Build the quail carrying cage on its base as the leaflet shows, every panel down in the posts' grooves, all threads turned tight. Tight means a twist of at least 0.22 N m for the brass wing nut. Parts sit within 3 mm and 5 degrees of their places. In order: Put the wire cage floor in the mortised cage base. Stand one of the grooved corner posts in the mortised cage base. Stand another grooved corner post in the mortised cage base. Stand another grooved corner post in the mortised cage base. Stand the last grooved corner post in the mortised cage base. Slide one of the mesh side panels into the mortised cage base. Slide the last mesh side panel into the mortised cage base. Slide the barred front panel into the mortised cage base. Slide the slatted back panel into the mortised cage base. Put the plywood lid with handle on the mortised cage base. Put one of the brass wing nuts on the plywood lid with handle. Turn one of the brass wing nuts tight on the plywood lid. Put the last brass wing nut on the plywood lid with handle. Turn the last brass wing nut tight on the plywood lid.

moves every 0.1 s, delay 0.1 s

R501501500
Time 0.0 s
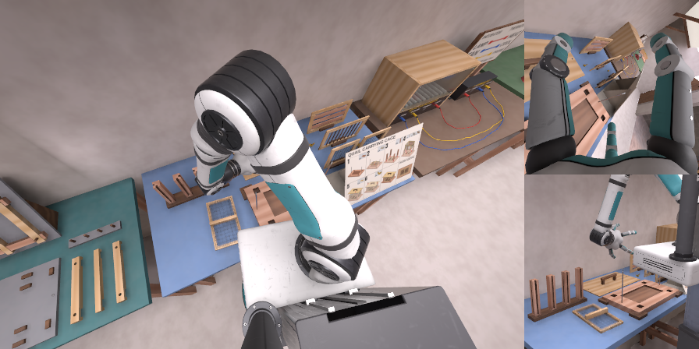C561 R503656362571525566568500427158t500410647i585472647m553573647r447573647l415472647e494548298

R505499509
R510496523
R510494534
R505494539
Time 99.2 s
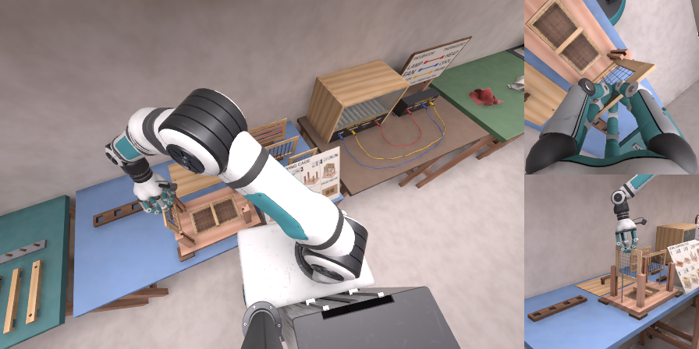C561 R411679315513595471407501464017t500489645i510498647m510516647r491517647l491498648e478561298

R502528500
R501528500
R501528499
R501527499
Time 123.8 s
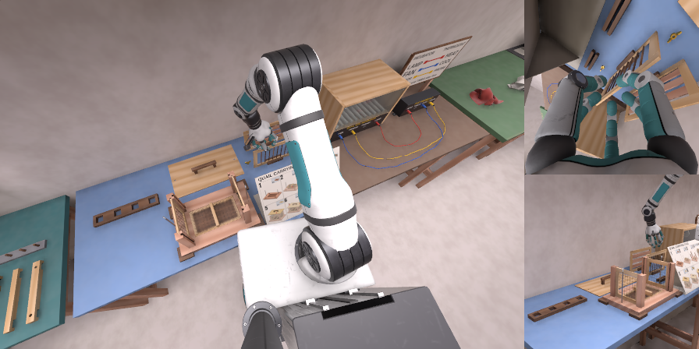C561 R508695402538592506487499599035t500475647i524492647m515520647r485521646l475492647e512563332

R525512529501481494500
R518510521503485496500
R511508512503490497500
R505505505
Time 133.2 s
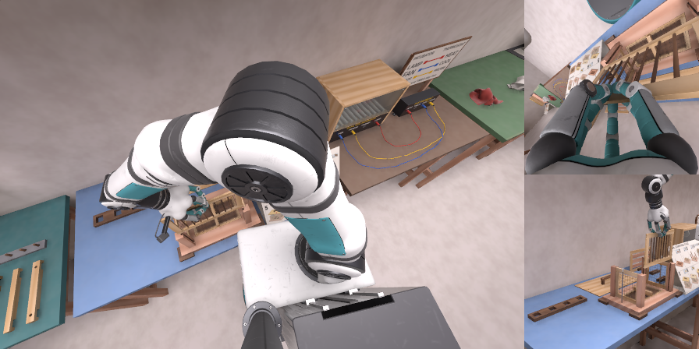C561 R450658307543588519460500592015t500491645i511497647m510516647r491517647l490498649e501539278

hold
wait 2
R501509501500502499500
R501517501501503499500
R501517500501502499500
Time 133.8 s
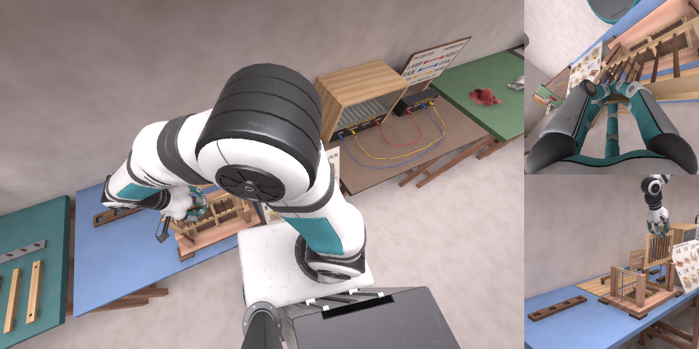C561 R450661307544588518462500592015t500491645i511497647m510516647r491517647l490498649e499540278

R502512499500501500500
R502510500
R502508500
R501505500
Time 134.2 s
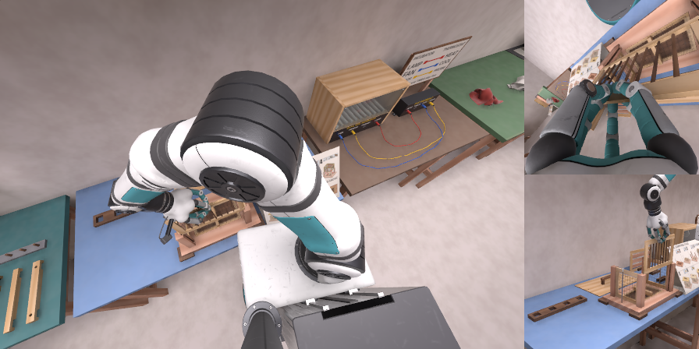C561 R450666307545588518463500593015t500491645i511497647m510516647r491517647l490498649e496542279

hold
Ri497504498
hold
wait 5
R501502500
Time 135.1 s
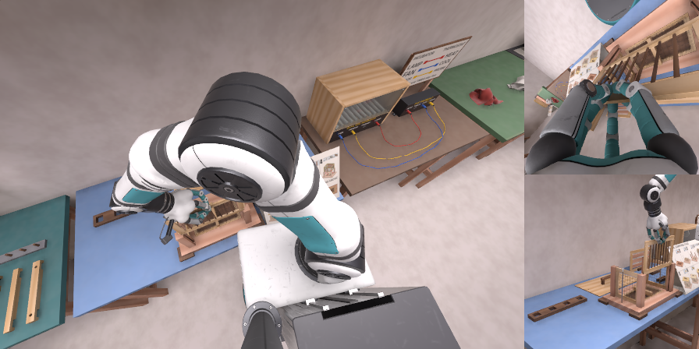C561 R450667307544588518463500593015t500491645i511497647m510516647r491517647l490498649e495542279

R501509501
R501518501499500500500
R501523501
R501525501
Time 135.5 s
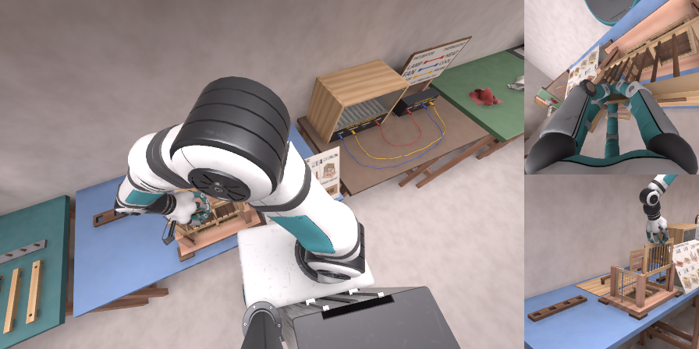C561 R450672307545588517463500593015t500491645i511497647m510516647r491517647l490498649e493544280

R501526501500500500500
R501527500
R501528500
R502528500
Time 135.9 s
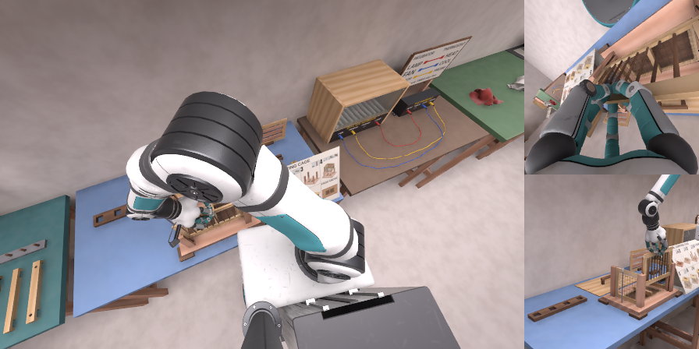C561 R450682307545588517463501593015t500491645i511497647m510516647r491517647l490498649e485549282

R502528500
R501528500
R500528500
R501527500
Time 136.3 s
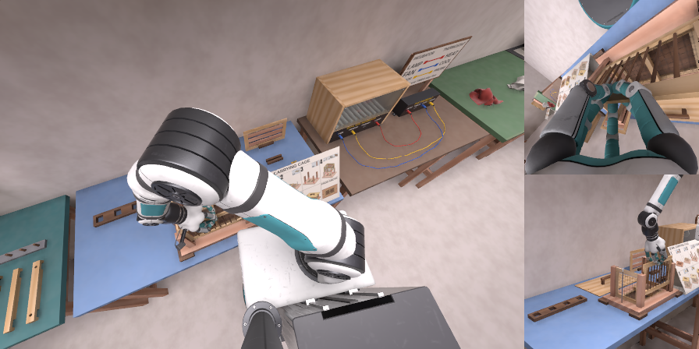C561 R450696308545588517463501593015t500491645i511497647m510516647r491517647l490498649e478556284

R502524499
R501519499
R501513500
R501509500
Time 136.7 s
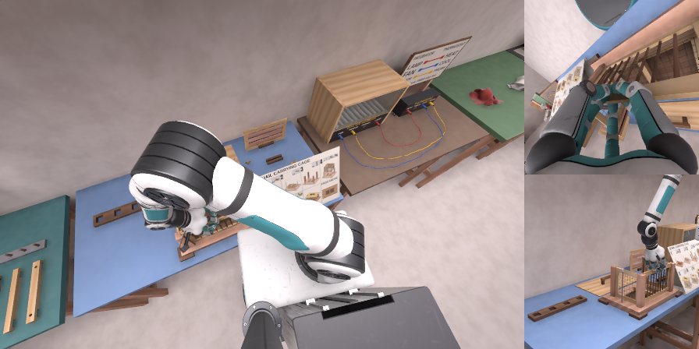C561 R450706307545588517463501593015t500491645i511497647m509516647r491517647l490498649e472563285

R501505500
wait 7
Rt500502499
Rt500497500i502503499m500496499r500497499l500504498
Rt500488500i511500500m503501499r497501499l489500499
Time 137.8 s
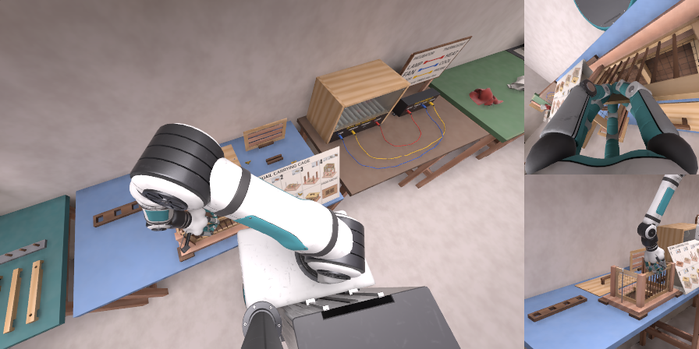C561 R450707307545588517463500593015t500491645i511497647m509516646r491517647l490498649e471564285

Rt500482500i518498500m506504500r495503500l481498499
Rt500483501i517497500m506505500r495504500l480496500
R501500500t500491501i512496500m506504500r495503500l486496498
Ri504497500m502502500l495497499
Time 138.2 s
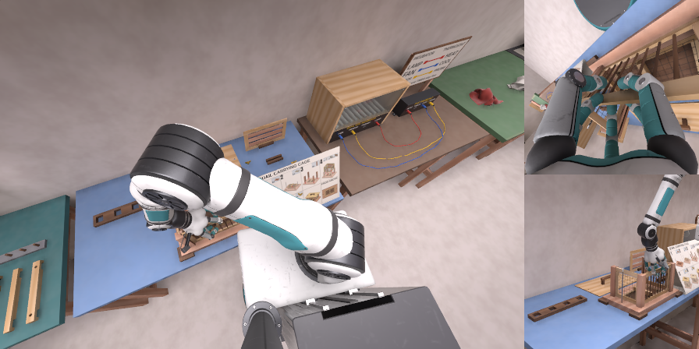C561 R450707307545588517463501593031t500475645i524496647m513519646r487519646l476496648e471564285

R501500500i499499500r499501500l501498499
Rt500501500l503499500
Ri497500500
Rt500501501l502500500
R501500500t500501501l502500500
R501493500i499499500
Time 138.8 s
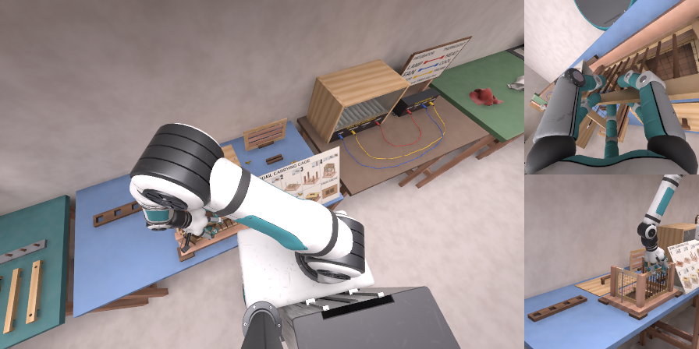C561 R450707307545588517463501593037t500473646i526493647m515521646r485521646l474493647e471564285

R502485500t500501500
R502480501t500501500i499499500l501499500
R503479504
R510479515501500502500
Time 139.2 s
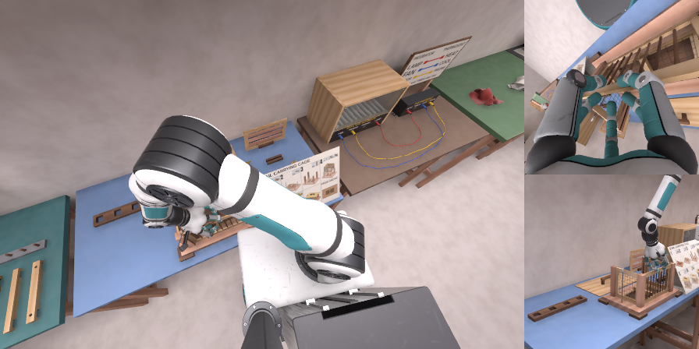C561 R450701308545588517463500593036t500474646i525492647m515521646r485521646l475493647e474560285

R517480527502500503500
R522481536502500504500
R524484542503500504500
R524487545504500503500
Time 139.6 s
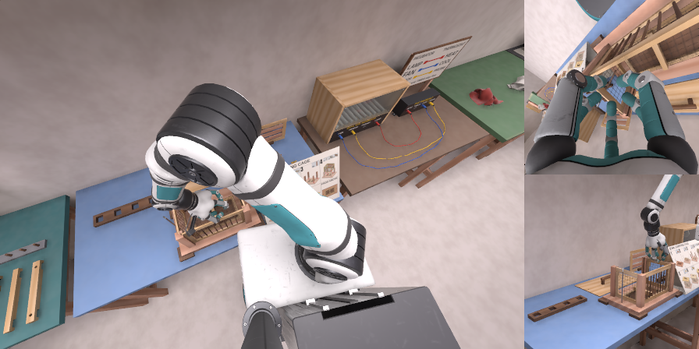C561 R458691321540590519463496593036t500474646i525492647m515521646r485521646l475492647e484552288

R523489545504500502500
R523491546504500501500
R523494548504500500500
R521497549
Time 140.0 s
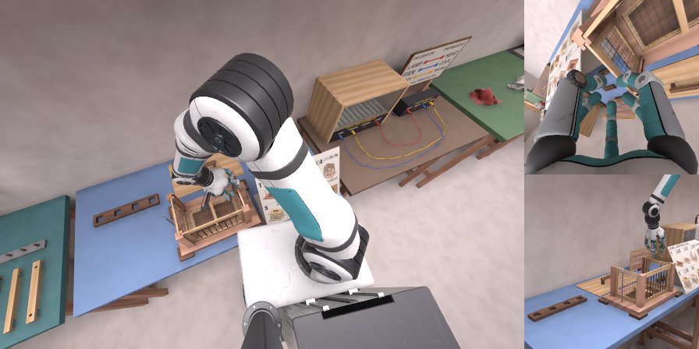C561 R466687339537590523464491593036t500475646i525492647m515521646r485521646l475492647e494547295

R519499549
R517502550501499498500
R515505550500500497500
R513508551499500497500
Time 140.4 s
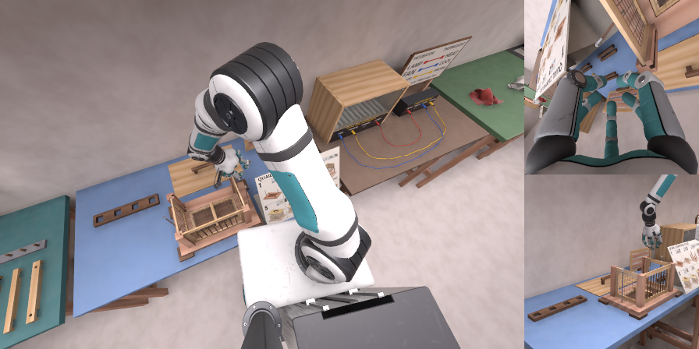C561 R476686364539589525464490593036t500475646i525492647m515521646r485521646l475492647e497549305

R512510551498500497500
R512512550497499498500
R512513550496499500500
R512513550496499501500
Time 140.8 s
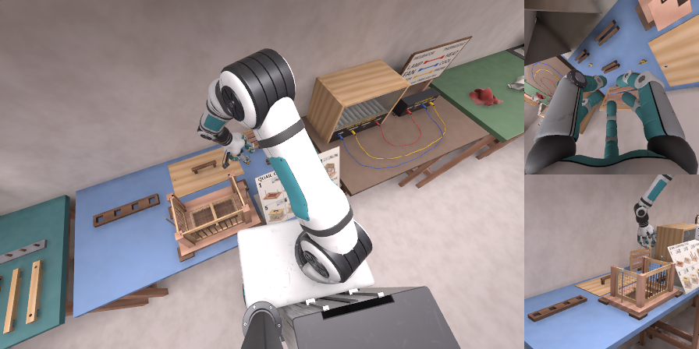C561 R481690386542588520463496593036t500475646i525492647m515521646r485521646l475492647e498558319

R513513550496499502500
R514512549497499503500
R516511549498499504500
R519509548499499504500
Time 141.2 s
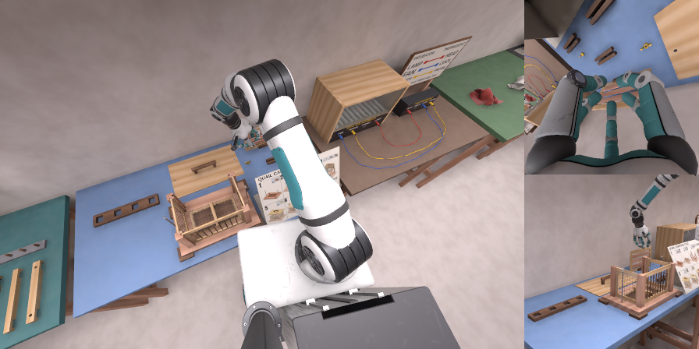C561 R487696408539591515462501593036t500475646i525492647m515521646r485521646l476492647e501570332

R521508547499499504500
R522507547499499504500
R523505547499499504500
R523504543500499504500
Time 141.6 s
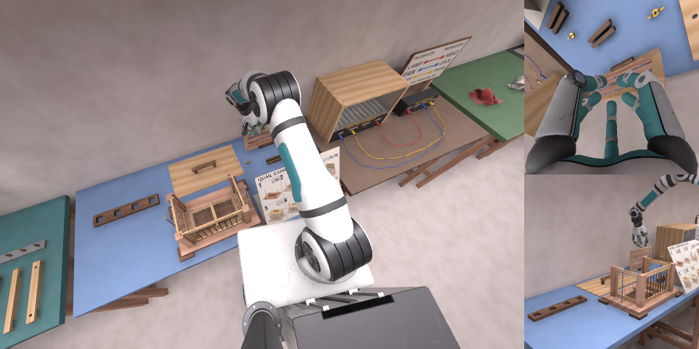C561 R496699430533594512461502592036t500475646i525492647m515521646r485521646l476492647e507582343

R522503537500499503500
R517502527500499502500
R510501516500499502500
R505500507
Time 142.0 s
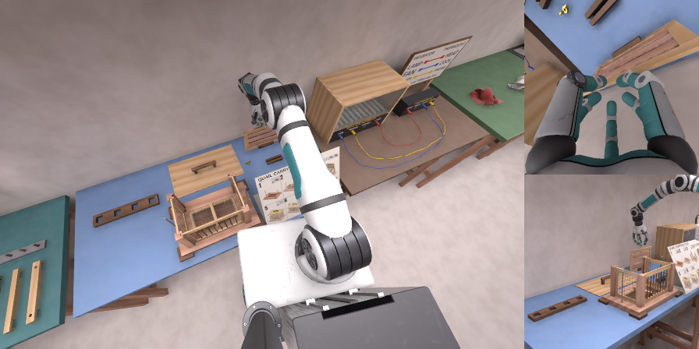C561 R504700445529595511460501592036t500475646i525492647m515521646r485521646l476492647e513595350

R502500502
R501501500
hold
hold
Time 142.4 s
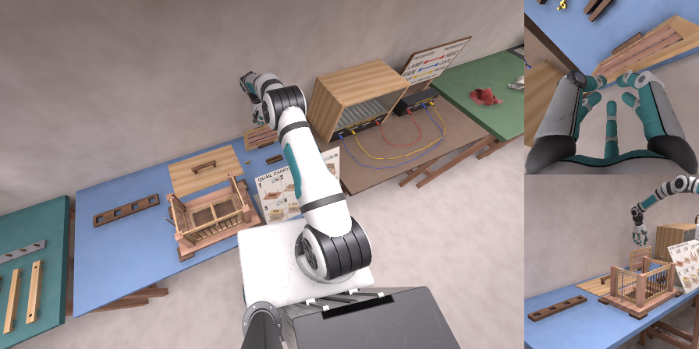C561 R505700446528595512460501592036t500475646i525492647m515521646r485521646l476492647e514597351

R501500499
hold
hold
R500500498
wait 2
R501500499
hold
R501506498t500496500i503499500m502503500r498502500l497499500
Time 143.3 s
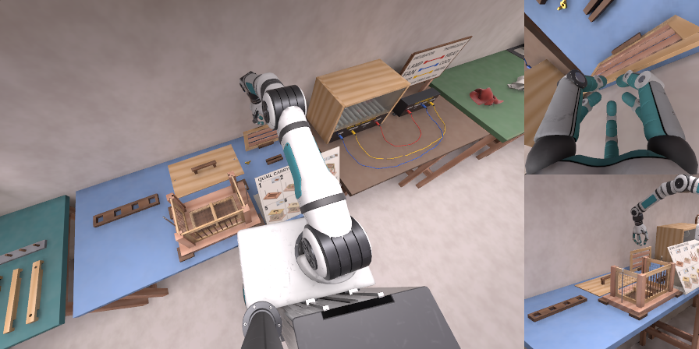C561 R504700446528595512460501592036t500475646i525492647m515521646r485521646l476492647e514597351

R502517496498501499500t500495500i504499500m503504500r497504500l496499500
R502525495497501499500
R501525497i503499500l497499500
R500521499
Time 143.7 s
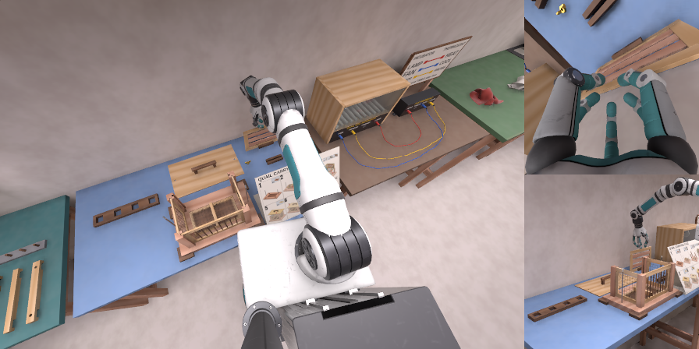C561 R505707445529595509461504592043t500470646i528491647m517524646r482524646l473491647e513602352

R501516499
R501510499
R501504499
hold
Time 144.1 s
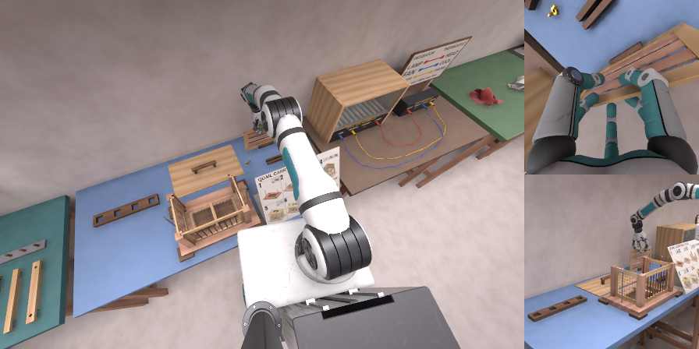C561 R505714445529595509461504592045t500470646i529491647m518525646r482525646l471491647e513607353

hold
Rt500503500i497501500m499498500r502498500l504501500
Rt500505500i495502500m498497500r503497500l505502500
Rr503497500l505502500
Rt500505500i495502500m497497500r503496500l506502500
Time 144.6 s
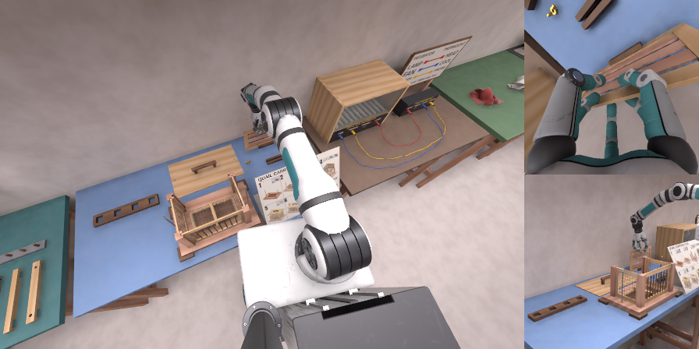C561 R505714445529595509461504592040t500473646i526492647m517523646r483523646l474492647e513607353

Rt500505500i495501500m497497500r502496500l506502500
Rt500505500i495501499m498497500r502496500l506502499
Rt500505500i494501499m498496500r503496500l506502499
Rt500505500i495502500m498496500r503496500l506502500
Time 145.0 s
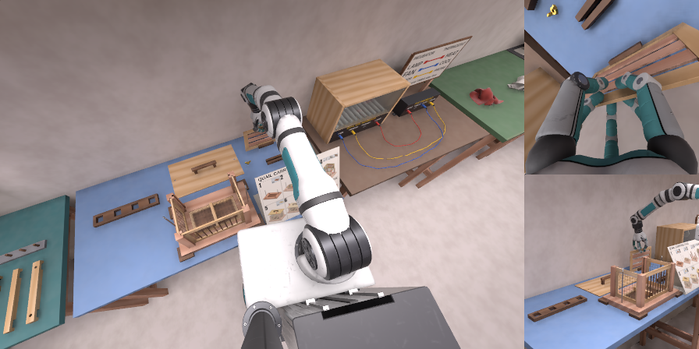C561 R505714445529595509461504592032t500478646i522493647m514520646r486520646l480494647e513607353

Rt500505500m497496500r503496500
Rt500505500i496502500m497496500r503496500l505501500
Rt500505500i495502500m497496500r503496500l506502500
Rt500505500i495502500m497496500r500500499l506502500
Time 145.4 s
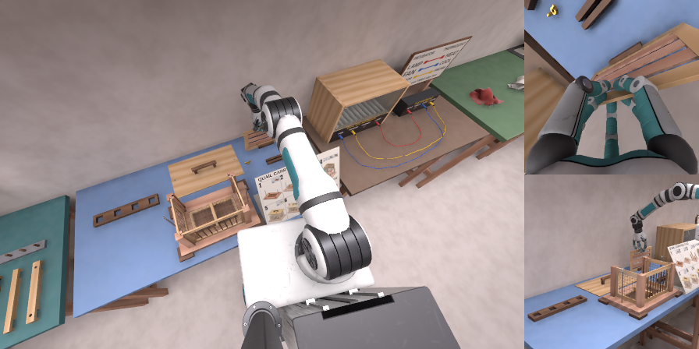C561 R505714445529595509461504592020t500485647i516495647m512516647r489516647l485495647e513607353

Rt500505500i495502500m500500499r499500499l506503499
Rt500505500i494502499m501500499l507503499
Rt500506500i494502499m501500499l509504501
Rt500506500i493502499
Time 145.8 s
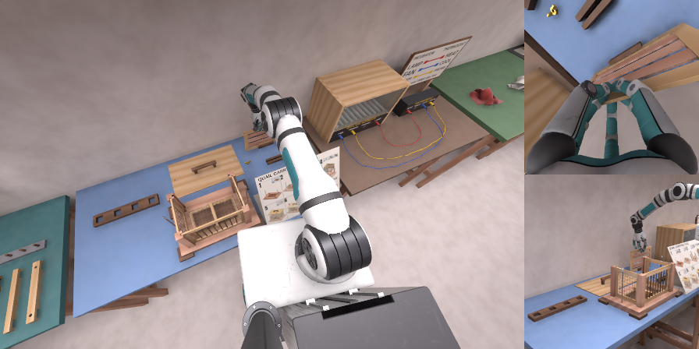C561 R505714445529595509461504592018t500489647i513496648m511516647r489516647l489496648e513607353

Rt500506499i492503501m500499500r500499500
Rt500504498i491503501l508502497
Rt500507495i492502494m497495497r503495497l512503494
Rm497494497r503494497
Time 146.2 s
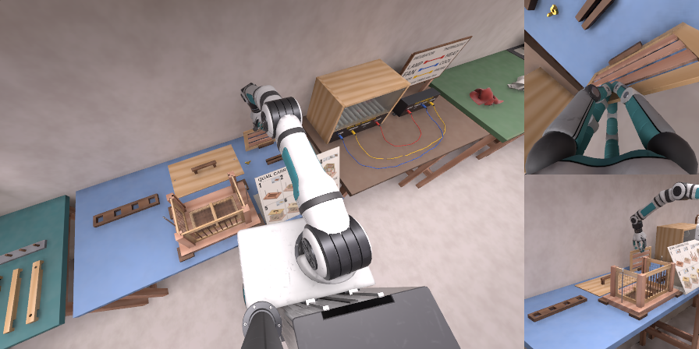C561 R505714445529595509461504592019t500491649i510498651m511518647r489518647l491498651e513607353

Rt500507496
Rt500505497i494501495r502495498l510503495
Ri494501496
R500497499l509503495
R500489499
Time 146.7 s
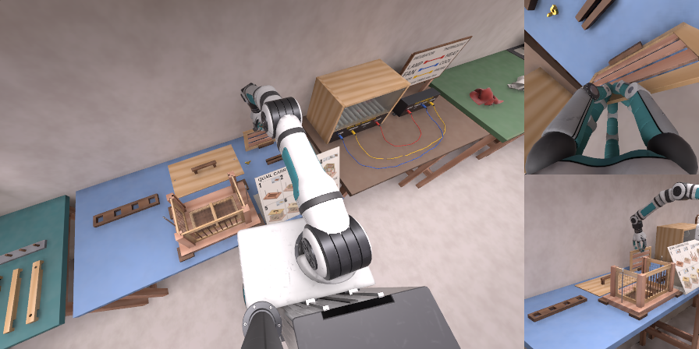C561 R505714445529595509461504592017t500492647i510498648m511517647r490517646l492498651e513607353

R499482498
R497480495t500504497i494502497l509504496
R490479488i495502497
R480476479l509504496
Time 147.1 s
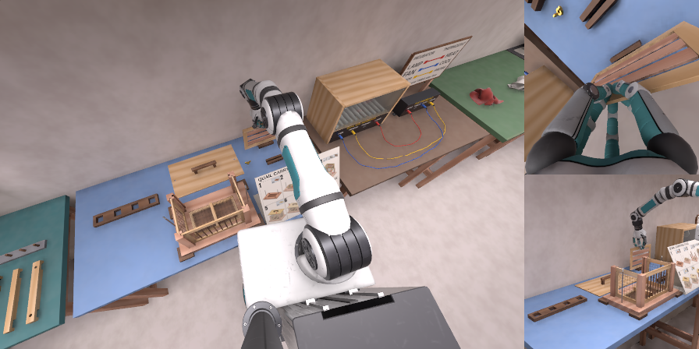C561 R504708444529595509461504592017t500492647i510498647m511517647r490517646l491499651e513601352

R472474472
R469474468l508504496
R469475466
R469475466500501500500
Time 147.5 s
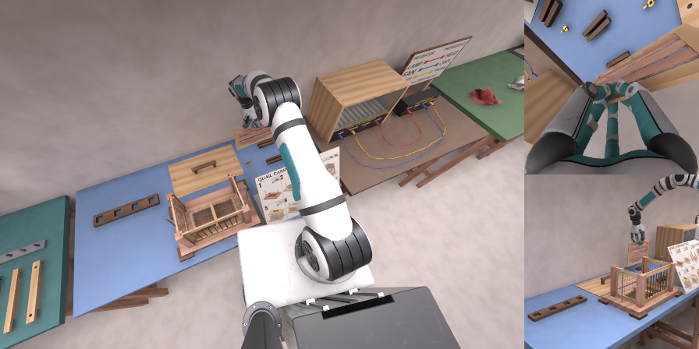C561 R493696433529595509460503592017t500491647i510498647m511517647r490517646l492499651e508586345

R470475466t500503498
R470475465500500500500t500503497
R470475464i495502497
R471475464501500501500l507505496
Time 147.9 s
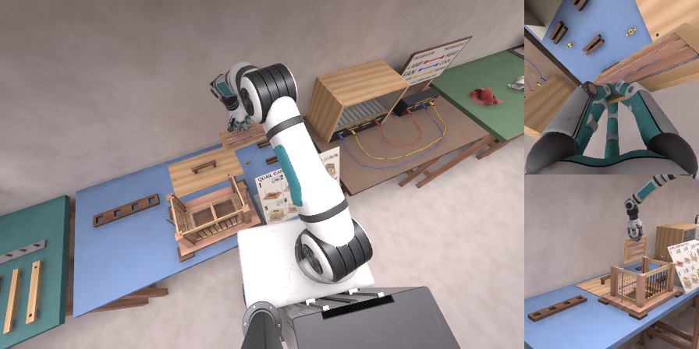C561 R478685418530595510461502592017t500491646i510498647m511517647r490517646l492499651e502573335

R473476463
R475476461
R476476460500500500500
R477477459i496502497
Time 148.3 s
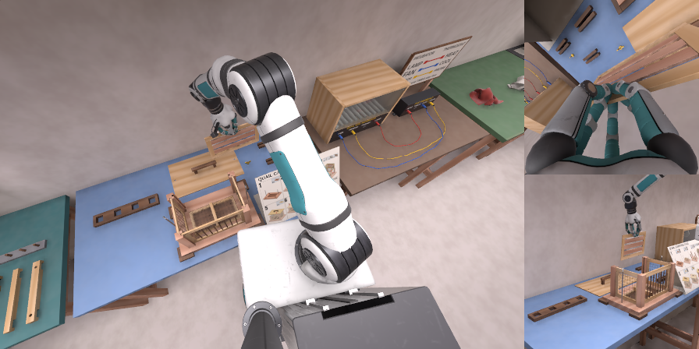C561 R466674402529595512461501592017t500491646i510498647m511517647r490517646l492499651e499562324

R478480457
R478483456500500500500t500503498
R477485456i496503497
R476488456
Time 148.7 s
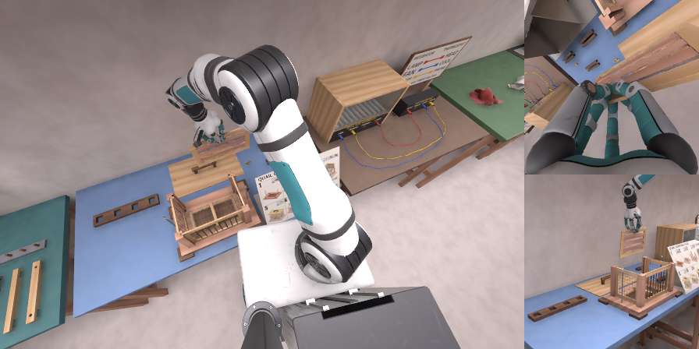C561 R455665383529595513460500592017t500491646i510498647m511517647r490517646l492499651e497553312

R475490456
R473491457
R473493459
R475495462l506505497
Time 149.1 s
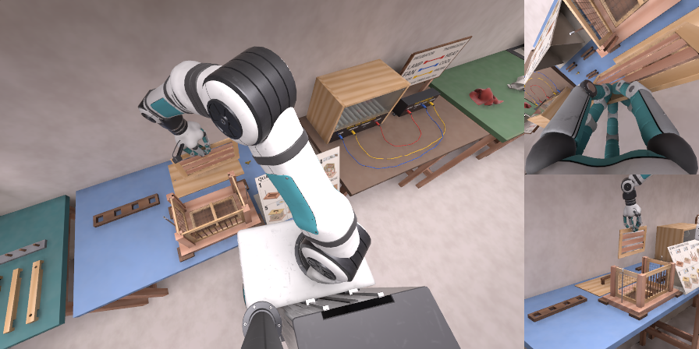C561 R443660364529595513460500592017t500491646i510498647m511517647r490517646l492499651e495550303

R479497468
R485498478
R492500487l506506496
hold
